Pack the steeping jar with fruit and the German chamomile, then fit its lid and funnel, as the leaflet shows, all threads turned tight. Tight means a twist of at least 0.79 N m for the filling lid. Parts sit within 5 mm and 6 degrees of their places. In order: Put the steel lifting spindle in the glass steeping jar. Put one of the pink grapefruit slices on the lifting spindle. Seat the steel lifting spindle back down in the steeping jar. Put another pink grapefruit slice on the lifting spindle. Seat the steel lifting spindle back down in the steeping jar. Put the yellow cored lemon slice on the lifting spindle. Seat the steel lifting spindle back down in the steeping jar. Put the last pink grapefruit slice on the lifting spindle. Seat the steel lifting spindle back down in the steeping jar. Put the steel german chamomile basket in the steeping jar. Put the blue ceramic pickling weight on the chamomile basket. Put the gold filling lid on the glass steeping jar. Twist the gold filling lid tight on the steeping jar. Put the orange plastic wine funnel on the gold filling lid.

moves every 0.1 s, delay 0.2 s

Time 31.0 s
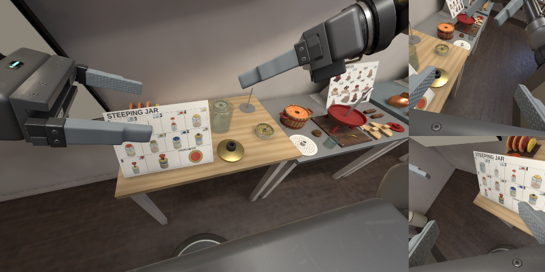C549 R522533313420557520545535582110e630526313 L479533292584544532538495408110e365495242 E487549

hold
R500498500 L500498500
R500494500e500494500 L500494500e500494500
R500487500e500487500 L500487500e500487500
R500481499e500480500 L500481500e500480500
R500476499e499477500 L500476499e500477499
R500471499e498474500 L500471499e500476498
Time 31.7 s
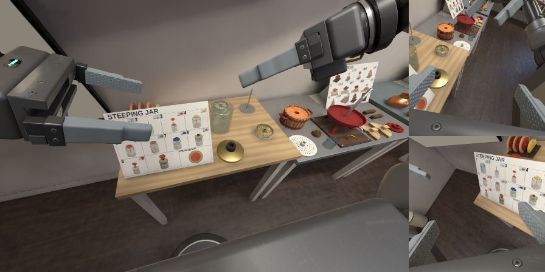C549 R522533313420557520545535582110e630525312 L479533292584544532538495408110e365495241 E487549

R500472500e499474500 L500472500e500476498
R500475500e499476500 L500475500e500477499
R500479500e500478500 L500479500e500478501
R500478500e500478500 L500478500e500478501
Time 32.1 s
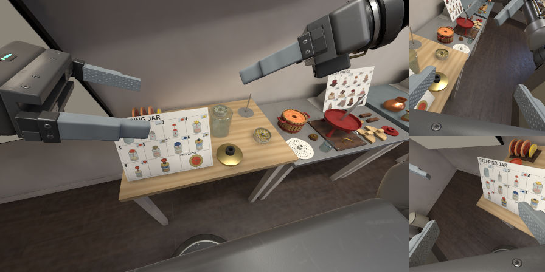C549 R522531313420557520545535582110e629523313 L479531292584544532538495408110e365494241 E487549

R500477500e500477500 L500477500e500477500
R500479500e500478500 L500478500e500477500
R500478500e500478500 L500478500e500477500
R500477500e500477500 L500477500e500477500
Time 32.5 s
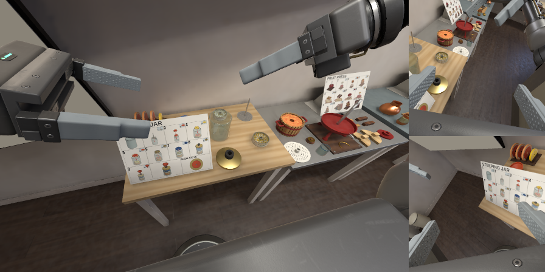C549 R522531313420557520545535582110e629524313 L479531292584544532538495408110e365494241 E487549

R500477500e500477500 L500477500e500478500
R500478500e500477500 L500478500e500478500
R500478500e500478500 L500478500e500478500
R500478500e500478500 L500478499e500478500
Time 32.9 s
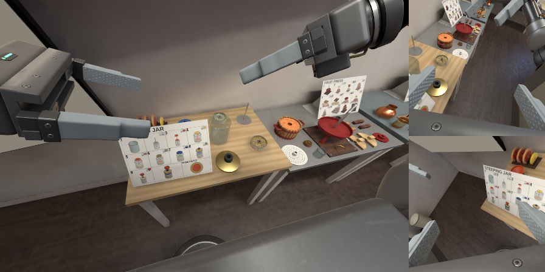C549 R522532313420557520545535582110e629525313 L479531292584544532538495408110e365495241 E487549

R500478500e500478500 L500478499e500478500
R500478500e500478500 L500479500e500478501
R500481500e501479500 L500481500e500478502
R500486500e502483500 L500486500e500481503
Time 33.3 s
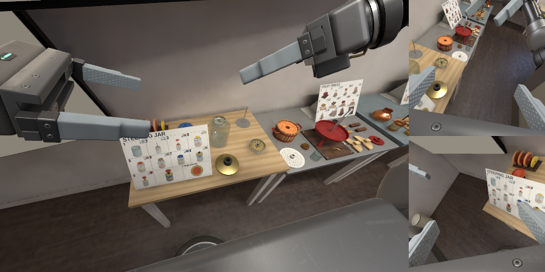C549 R522532313420557520545535582110e629525313 L479531292584544532538495408110e365495241 E487549

R500493500 L500493500
hold
hold
hold
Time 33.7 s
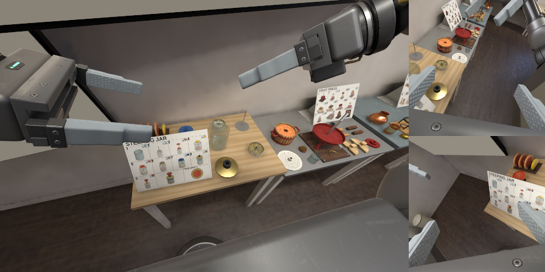C549 R522534313420557520545535582110e630526313 L479533292584544532538495408110e365496242 E487549

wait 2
R500502499 L500501499
R500506499e500505500 L500505500e500506500
R500511500e500511500 L500511500e500512500
R500517500e500518500 L500517500e500518499
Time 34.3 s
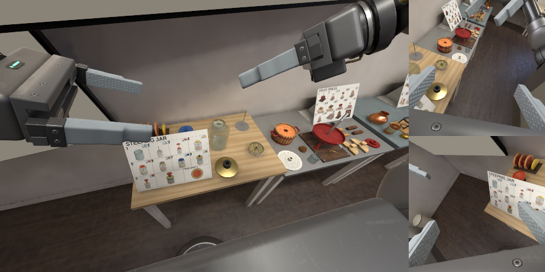C549 R522534313420557520545535582110e630526313 L480533292584544532538495408110e365496242 E487549

R500522500e500522500 L500522500e500522500
R500527500e501526500 L500527500e500525501
R500529500e501527500 L500529500e499526503
R500527500e501525500 L500527500e500525502
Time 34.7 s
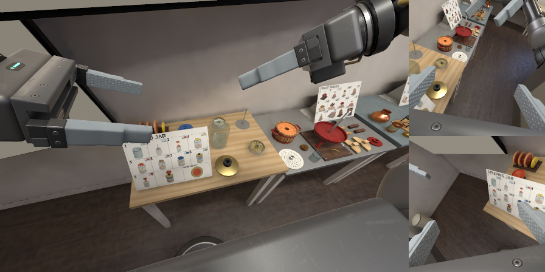C549 R522534313420557520545535582110e630526312 L480534292584544532538495408110e365496242 E487549

R500524500e500523500 L500524500e500524500
R500524500e500524500 L500524500e500524500
R500522500e500523500 L500523499e500523499
R500523500e500523500 L500523500e500523500
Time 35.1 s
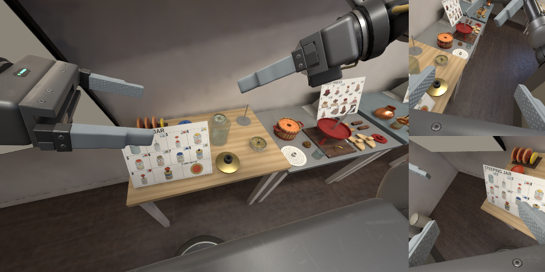C549 R522535313420557520545535582110e630526312 L480535292584544532538495408110e364496242 E487549

R500523500e500523500 L500523500e500523500
R500523500e500523500 L500523500e500524500
R500522500e500523500 L500523500e500524499
R500523500e500524500 L500524500e500524499
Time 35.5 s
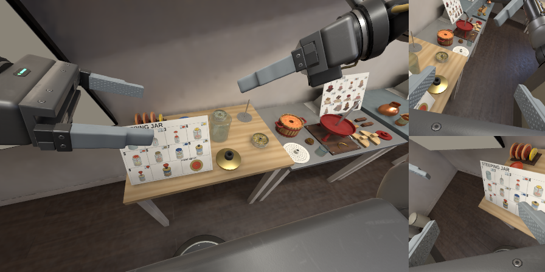C549 R522535313420557520545535582110e630526312 L480535292584544532538495408110e364496243 E487549

R500525499e500525500 L500524500e500525500
R500525500e500525500 L500525499e500524500
R500525500e500525500 L500524500e499524500
R500523500e500523500 L500523500e500524499
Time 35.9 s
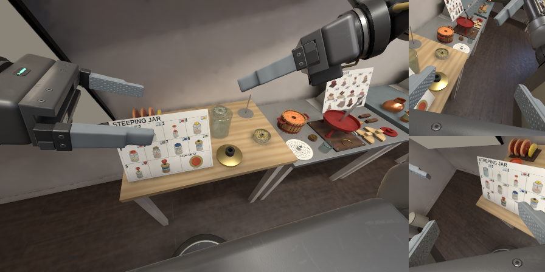C549 R522535313420557520545535582110e630528312 L480535292584544532538495408110e365497243 E487549

R500523500e500524500 L500523500e500524500
R500524500e500524500 L500524499e500524500
R500523500e500524501 L500523500e500524500
R500523500e499523500 L500523500e500524499
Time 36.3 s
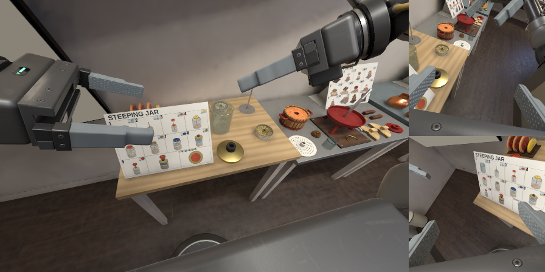C549 R522535313420557520545535582110e630528312 L480535292584544532538495408110e364497242 E487549

R500520500e499522500 L500520500e500523498
R500516499e499518500 L500516500e500520497
R500510499e499512500 L499510500e500513497
Le500506499
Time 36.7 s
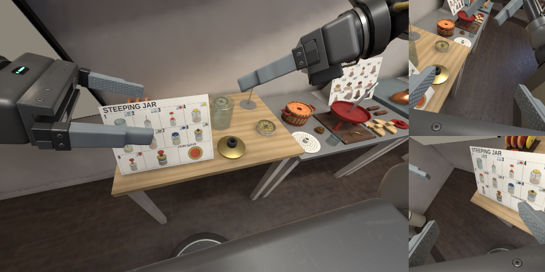C549 R522534313420557520545535582110e630527312 L480534292584544532538495408110e365497242 E487549

hold
hold
hold
hold
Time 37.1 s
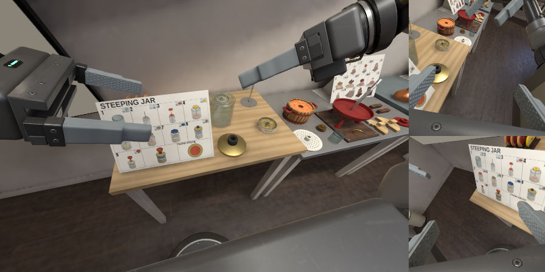C549 R522533313420557520545535582110e630526313 L479533292584544532538495408110e364496242 E487549

B500500498
B500500492
B501500482
B501500471
L502500501 B501500462
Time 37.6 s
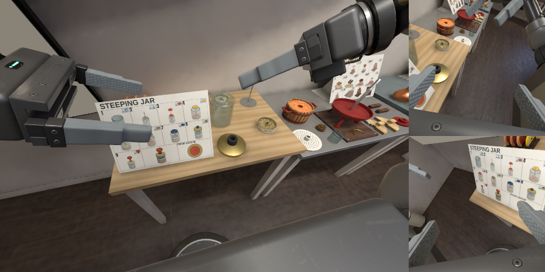C549 R522533313420557520545535582110e631526312 L479533292584544532538495408110e365496243 E487549

B501500453
R502500499 B502500445
B503500437
B503500431
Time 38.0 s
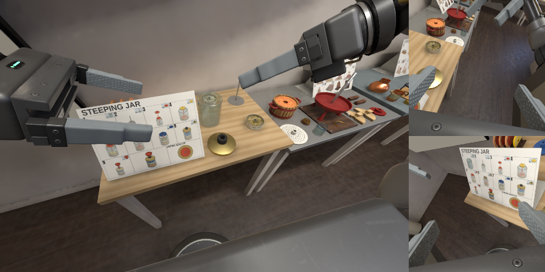C549 R522533313420557520545535582110e630526312 L480533292584544532538495408110e365495242 E487549

L501501500 B503500425
B502500420
B503500417
B503500414
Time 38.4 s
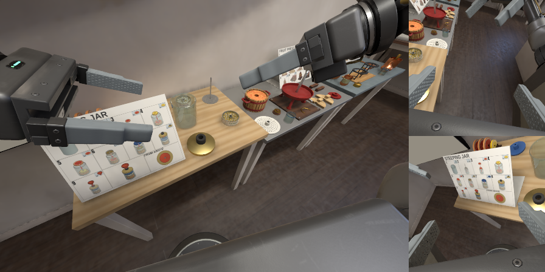C549 R522533313420557520545535582110e633526308 L480533292584544532538495408110e366495246 E487549

B503500412
B503500412
B503500414
B503500417
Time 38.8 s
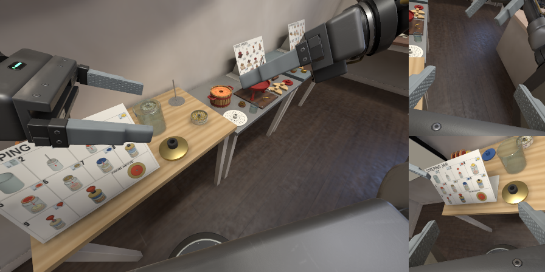C549 R522533313420557520545535582110e633526308 L480533292584544532538495408110e366495246 E487549

B503500419
B503500423
R500500500 B502500429
B502500435
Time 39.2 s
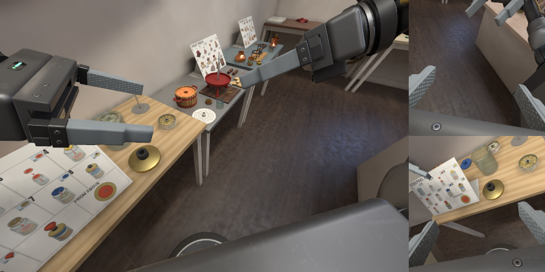C549 R522533313420557520545535582110e632526309 L480533292584544532538495408110e365495246 E487549

B502500443
B502500451
R499500500 B502500460
B501500469
